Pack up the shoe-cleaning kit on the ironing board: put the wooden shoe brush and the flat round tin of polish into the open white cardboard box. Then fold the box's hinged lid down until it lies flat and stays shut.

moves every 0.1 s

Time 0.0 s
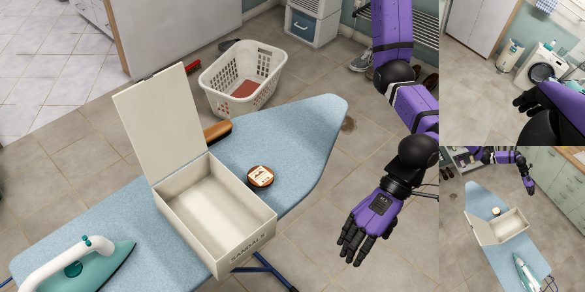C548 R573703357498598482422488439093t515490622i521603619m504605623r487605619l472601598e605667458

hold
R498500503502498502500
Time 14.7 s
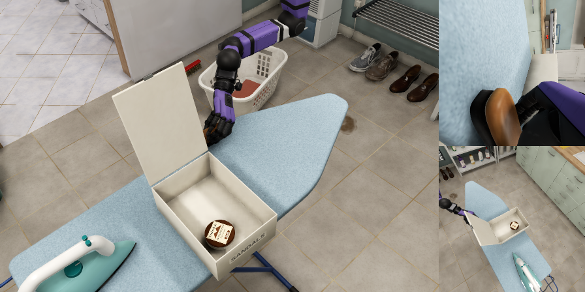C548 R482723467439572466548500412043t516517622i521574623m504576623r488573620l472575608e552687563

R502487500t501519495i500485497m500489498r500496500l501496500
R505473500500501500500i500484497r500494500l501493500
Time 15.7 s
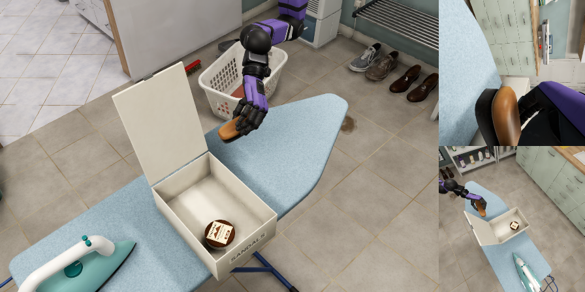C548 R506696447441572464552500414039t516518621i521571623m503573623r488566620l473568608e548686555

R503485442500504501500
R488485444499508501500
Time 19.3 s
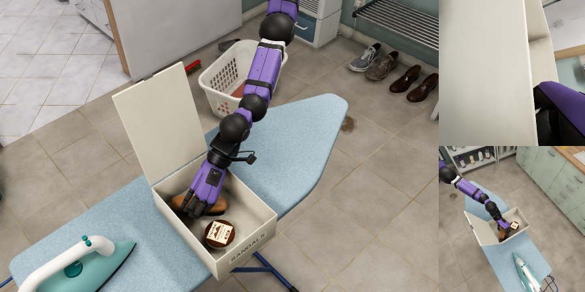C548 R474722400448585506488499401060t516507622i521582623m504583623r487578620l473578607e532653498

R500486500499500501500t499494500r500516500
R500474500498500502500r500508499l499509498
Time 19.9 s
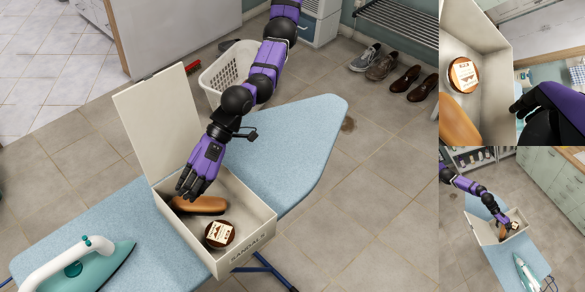C548 R474695401444583500489493401071t515505622i521590623m504590623r487591619l472591604e535660503

R503438516488497506500
R501439519483496507500
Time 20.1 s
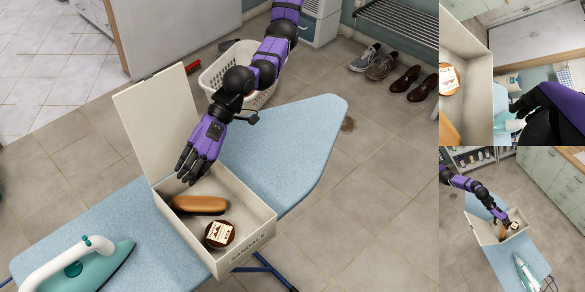C548 R474683404441580491492483402071t515505622i521590623m504590623r487591619l472591604e536664507

R499440521479494509500
R497440520476492511500
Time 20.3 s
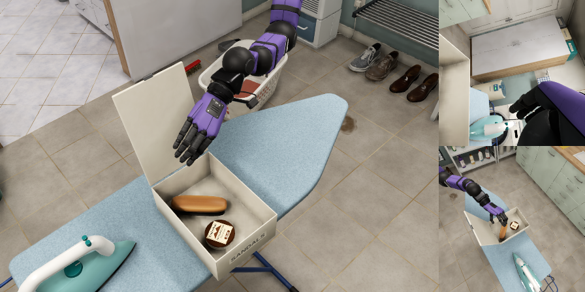C548 R474670408437574476498467406071t515505622i521590623m504590623r487591619l472591604e536669514

R496440520476490511500
R495440518478488509500
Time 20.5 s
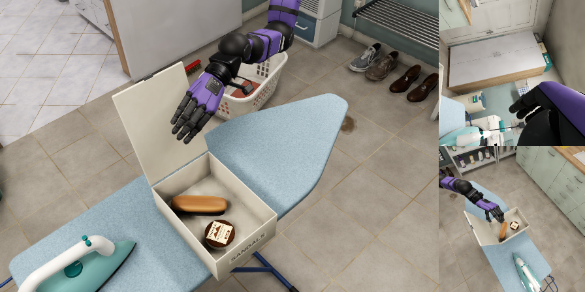C548 R473661411435567464504456411071t515505622i521590623m504590623r487591619l472591604e535674522

R496439517480486509500
R498440519483485508500
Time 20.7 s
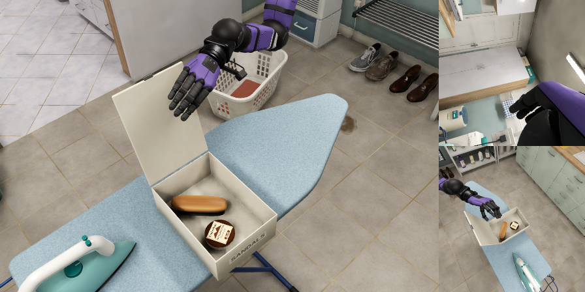C548 R472645414436554446518442421071t515505622i521590623m504590623r487591619l472591604e532675526

R499442524487485509500
R497445530490486509500
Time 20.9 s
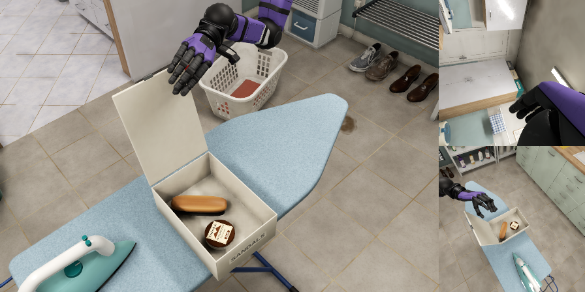C548 R472633419439545435529437428071t515505622i521590623m504590623r487591619l472591604e527674528

R492454539494488509500
R484465545498490508500
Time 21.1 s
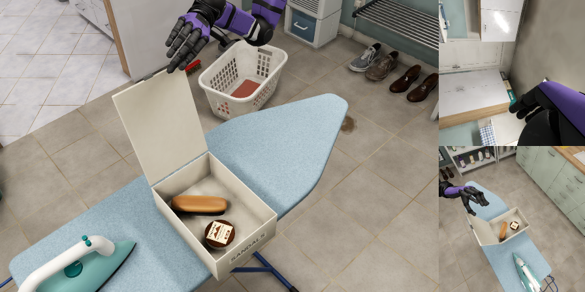C548 R471625425441540430536436432071t515505622i521590623m504590623r487591619l472591604e520673531

R472486547503493504500
R462506545507495499500
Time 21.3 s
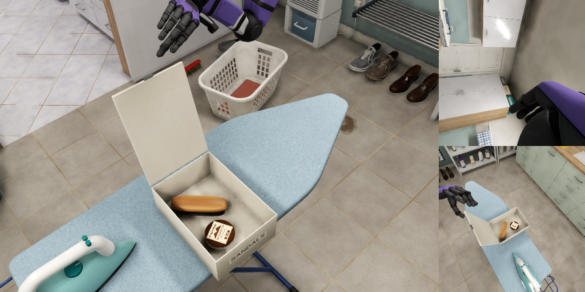C548 R463621436443539428543439433071t515505622i521590623m504590623r487591619l472591604e513671534

R457524537510497493500
R457532528510499489500
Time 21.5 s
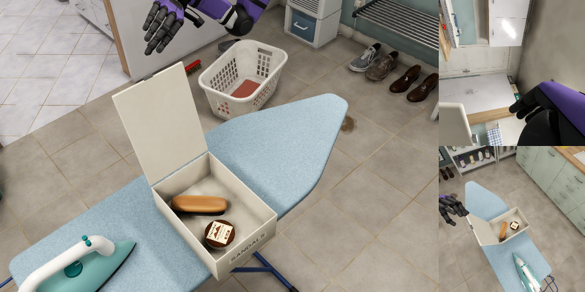C548 R456625442445544429542442431071t515505622i521590623m504590623r487591619l472591604e506668538

R465530516507500489500
R474523509505501491500
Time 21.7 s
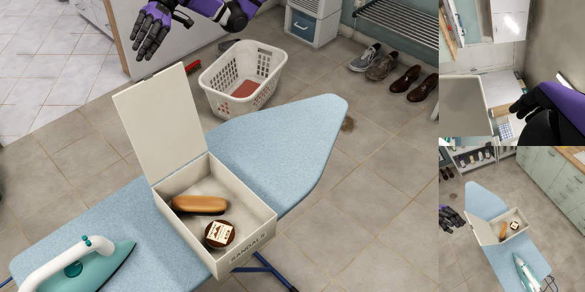C548 R447633446449554433537443427071t515505622i521590623m504590623r487591619l472591604e502666540

R486512503502501494500
hold
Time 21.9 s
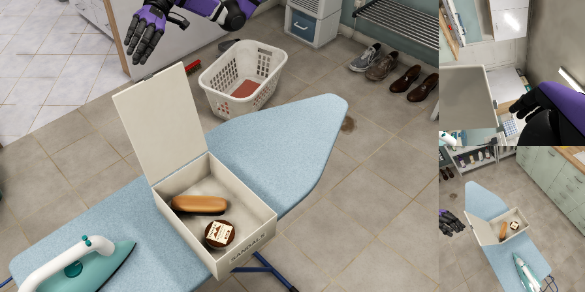C548 R445635446451556434534442426071t515505622i521590623m504590623r487591619l472591604e500665541

R500501500
hold
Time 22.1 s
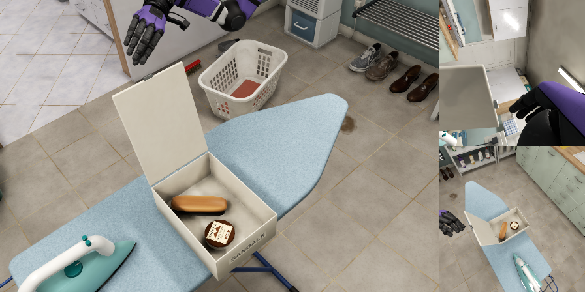C548 R445635446451556434534442426071t515505622i521590623m504590623r487591619l472591604e500665541

hold
hold
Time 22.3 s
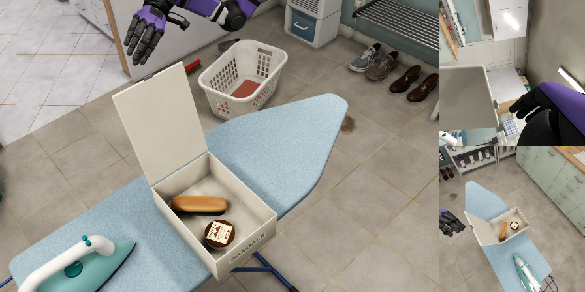C548 R445635446451556434534442426071t515505622i521590623m504590623r487591619l472591604e500665541

hold
R499512500501500500500
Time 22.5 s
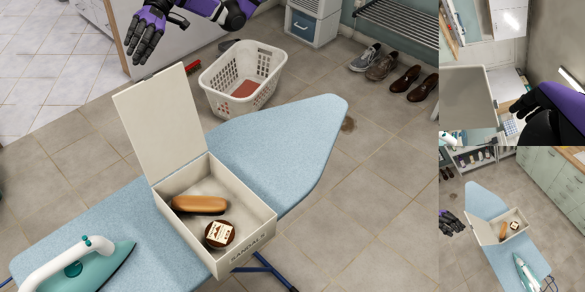C548 R445636446451556434534442426071t515505622i521590623m504590623r487591619l472591604e500665541

R499525499
R501533496
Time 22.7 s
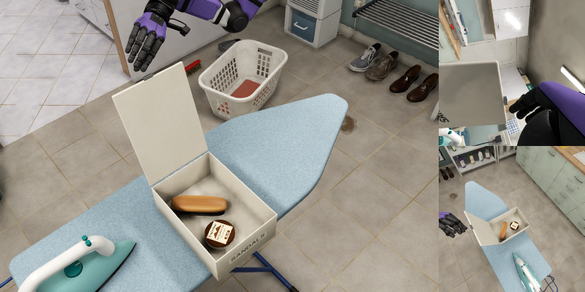C548 R445642446451557434534443425071t515505622i521590623m504590623r487591619l472591604e502667541

R505529492
R511515484501500501500
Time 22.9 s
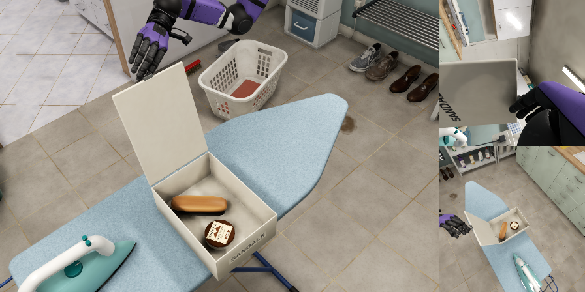C548 R446647444451557434534443425071t515505622i521590623m504590623r487591619l472591604e505669542

R519501475502500501500
R525491466505500502500
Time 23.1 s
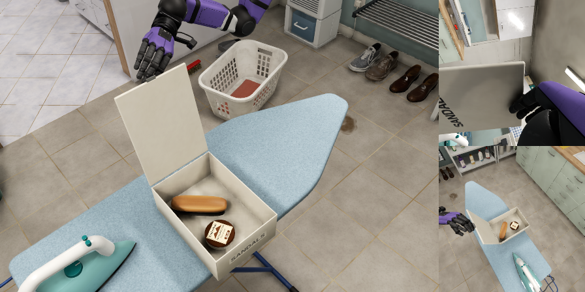C548 R451647439450558435534445424070t515505622i521589623m504590623r487591619l472591604e508670540

R531491460508500503500
R534493455510500504500i500501500
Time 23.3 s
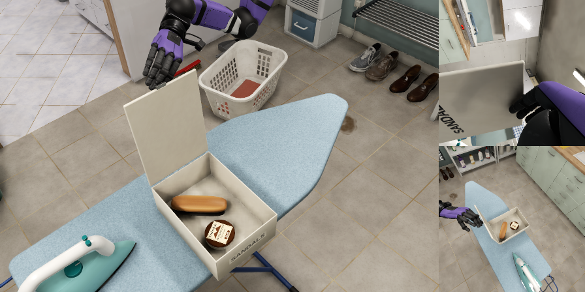C548 R457645430449560439536451421070t515505622i521589623m504590623r487591619l472591604e509668534

R536498455511500505500
R535502455511500505500
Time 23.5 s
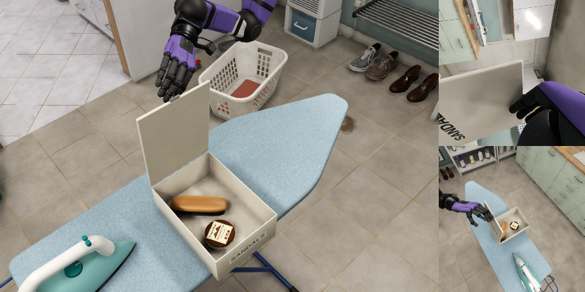C548 R465645422446563444538458417071t515504622i521590623m504590623r487591619l472591604e511667528

R534508456511500505500
R534514456511500504500
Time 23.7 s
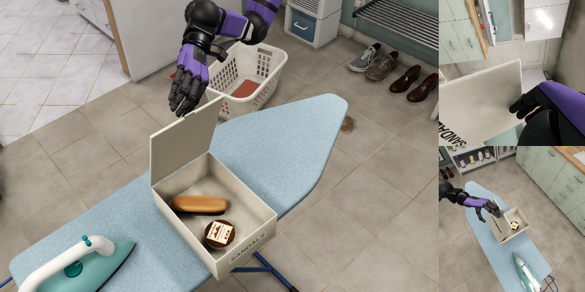C548 R472647413444565449539466414071t515504622i521590623m504590623r487591619l472591604e515665521

R533519458510500504500
R531526460506500503500
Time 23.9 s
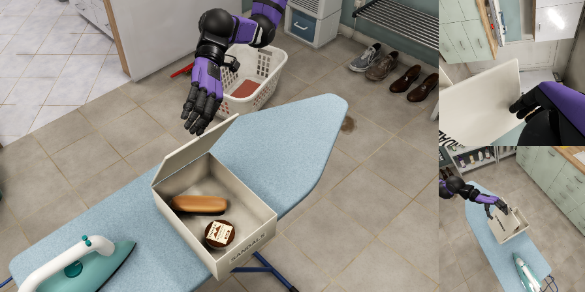C548 R479651405443567453540473412071t515504622i521590623m504590623r487591619l472591604e520665516

R528531463503500502500
R526537467502500501500
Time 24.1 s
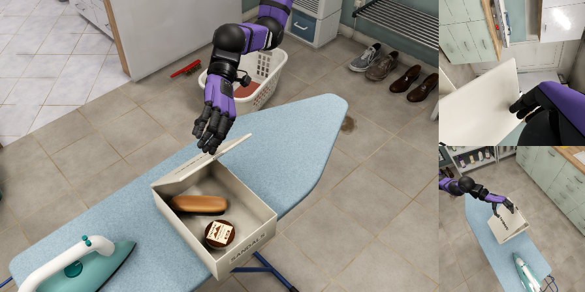C548 R485658398442568454540475412071t515504622i521590623m504590623r487591619l472591604e526665513

R524539469502500502500
R522543471506500504500
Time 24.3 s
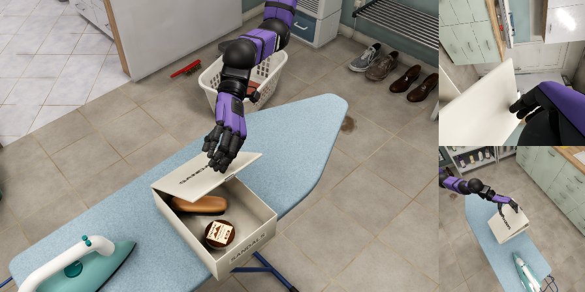C548 R489664393442568455540476412071t515504622i521590623m504590623r487591619l472591604e531666511

R520545472511500506500
R517547475516501507500
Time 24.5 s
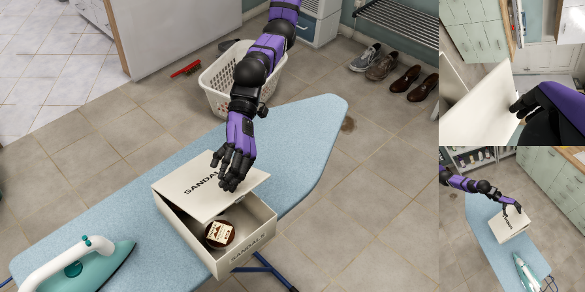C548 R494675386438569462541487410071t515504622i521590623m504590623r487591619l472591604e535664508

R515548478519501508500
R512546483519500508500
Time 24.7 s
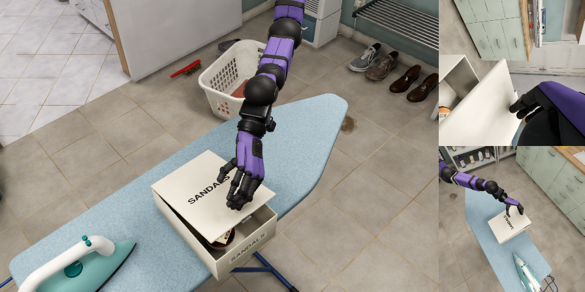C548 R497685383434570472541502409071t515504622i521590623m504590623r487591619l472591604e538660502

R508541488517500507500
R504533494513500506500
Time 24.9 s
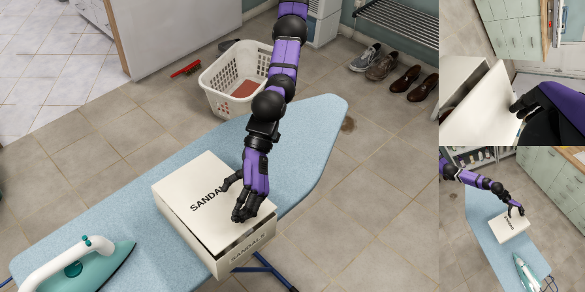C548 R499693381431569479541514410071t515504622i521590623m504590623r487591619l472591604e541655496

R503523496509500504500
R501513499505500502500
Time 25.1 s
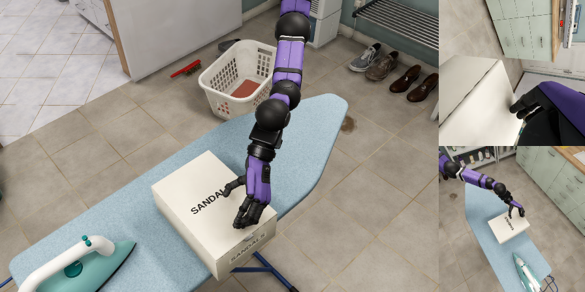C548 R499696380429568482541520411070t515504622i520589623m504590623r487591619l472591604e542651493

hold
hold
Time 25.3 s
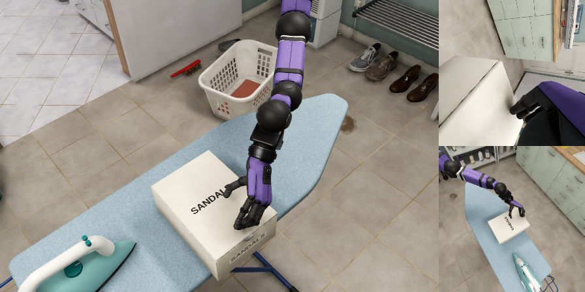C548 R500697380429568483541520411070t515504622i519588623m504590623r487591619l472591604e542650492

hold
R499491503t500496500i503507499m500504500r500504500l500503499
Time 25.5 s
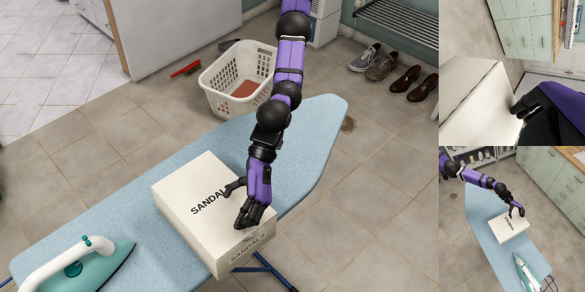C548 R500696380429568483541520411071t515504622i519589623m504591623r487591619l472591604e542650492

R500477506t500493500i504511498m500507500r500507500l500506497
R503464516i502509498l500505498
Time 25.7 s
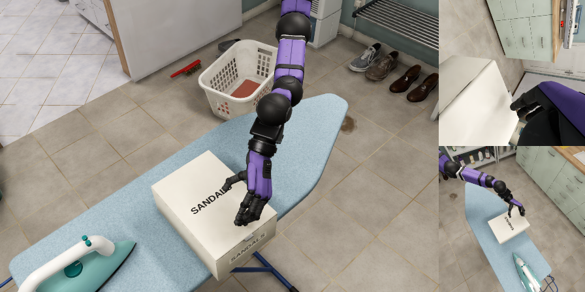C548 R500691381429568483541521411082t515500622i522597621m504595623r487596619l472595602e542651493

R507462528i500503499
R510465537i499499500
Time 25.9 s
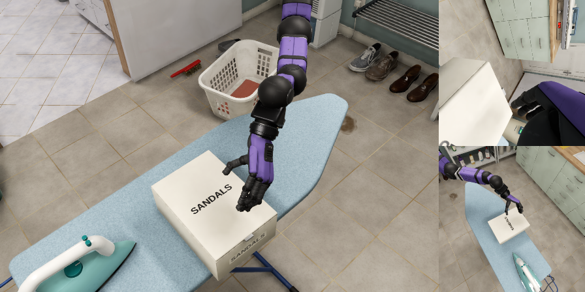C548 R501683388429568483541521411085t515498622i522598621m504597623r487597619l472596601e544655497

R510467536
R508476529
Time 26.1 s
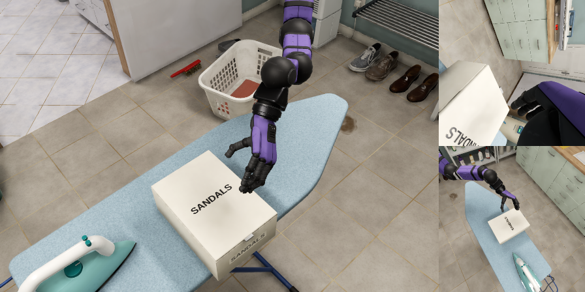C548 R503677396429568482541520411085t515497622i521597621m504597623r487597619l472596601e546660500

R505485519
R501493509501501501500
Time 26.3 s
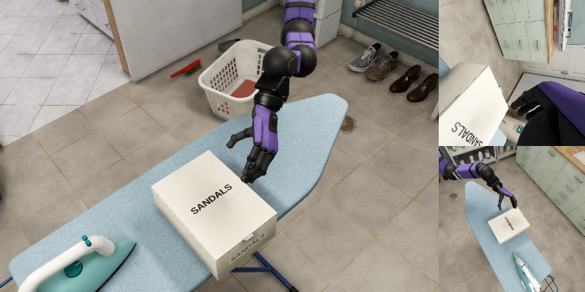C548 R504674399429568483541520411085t515497622i521597621m504597623r487597619l472596601e547661502

hold
hold
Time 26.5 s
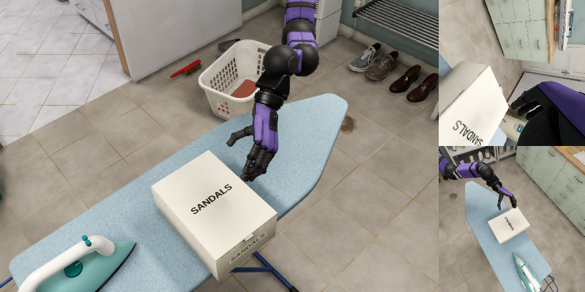C548 R504674399428568483541521411085t515497622i521597621m504597623r487597619l472596601e548661501

R500500500
hold
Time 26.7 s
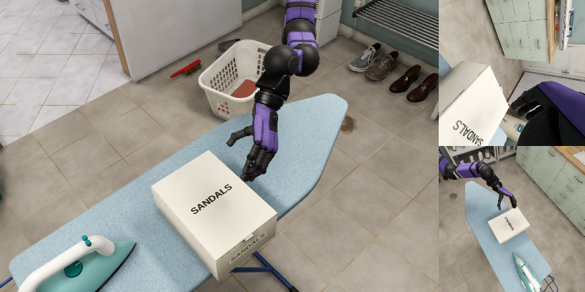C548 R504674399428568484540521411085t515497622i521597621m504597623r487597619l472596601e548661501

hold
hold
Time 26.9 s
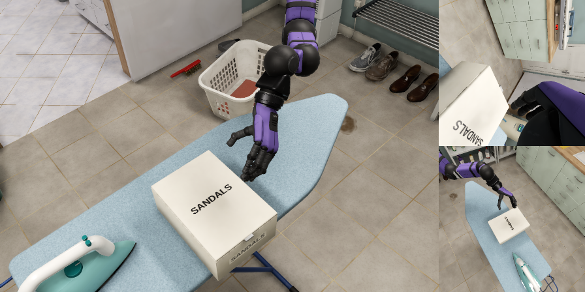C548 R504674399428568484540521411085t515497622i521597621m504597623r487597619l472596601e548661501

hold
hold
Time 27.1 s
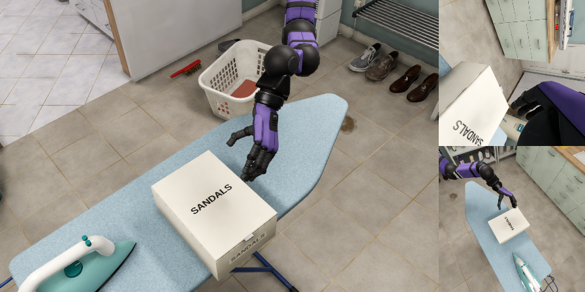C548 R504674399428568484540521411085t515497622i521597621m504597623r487597619l472596601e548661501

hold
hold
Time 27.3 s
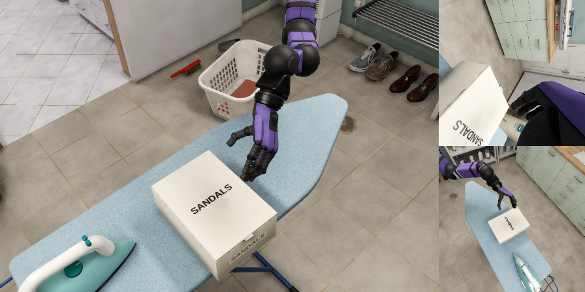C548 R504674399428568484540521411085t515497622i521597621m504597623r487597619l472596601e548661501

hold
hold
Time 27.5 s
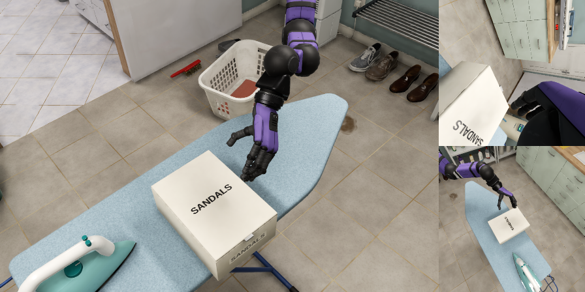C548 R504674399428568484540521411085t515497622i521597621m504597623r487597619l472596601e548661501

hold
hold
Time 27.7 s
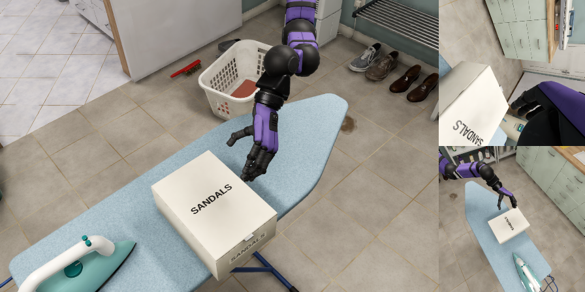C548 R504674399428568484540521411085t515497622i521597621m504597623r487597619l472596601e548661501

hold
hold
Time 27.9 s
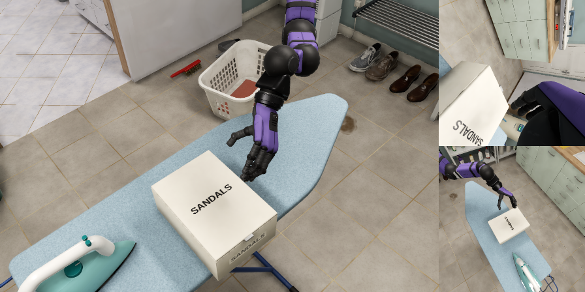C548 R504674399428568484540521411085t515497622i521597621m504597623r487597619l472596601e548661501

hold
hold
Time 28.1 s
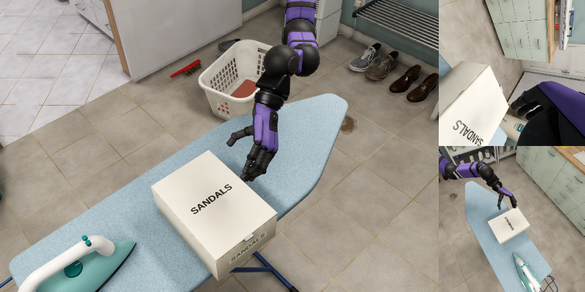C548 R504674399428568484540521411085t515497622i521597621m504597623r487597619l472596601e548661501

done
